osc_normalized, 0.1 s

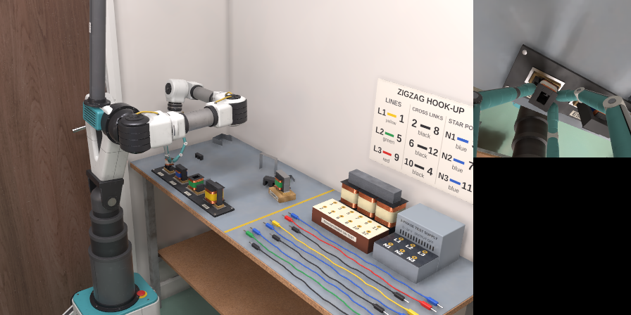R 344 120 865, -21 -16 -96, 5 -99 15, 22, tips 0 -31 200, 9 6 199, -9 6 199. Base. Camera -622 -1761 1837, 51 75 -42, 82 -57 0

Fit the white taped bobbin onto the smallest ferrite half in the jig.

[0.001, 0.002, -0.001, 0.000, 0.000, 0.000, 0.91, 0.000, 0.000, 0.000, 0.000, 0.000, 0.000, 0.000, 0.000, 0.000, 0.000, 0.000, 0.000]
